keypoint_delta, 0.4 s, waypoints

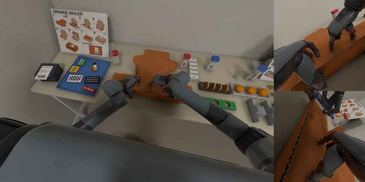R 140 654 419, 9 96 25, -88 -4 48, 67, tips 17 -11 122, 28 100 125, 6 44 75, -13 40 67. L -9 614 372, 27 96 6, -37 16 -92, 27, tips 17 -16 107, 27 -77 109, 6 -44 75, -13 -40 67. Base. Camera 672, 0 87 50, 100 0 0

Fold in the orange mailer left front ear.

R502519498490498503517503488t504503500i499490502m500500499r500500500 L491504490502500487506500496t501501500i500500500m500500500r500500500
